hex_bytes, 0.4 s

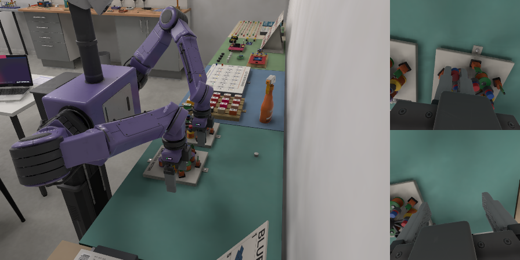R -62 586 665, 1 100 -1, -26 0 -96, 94. L 22 631 926, 1 100 0, -27 0 -96, 15. Base. Camera 732, 0 53 85, 100 1 0

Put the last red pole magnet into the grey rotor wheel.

8008008008008008000003C0991681800800800FFF800800800
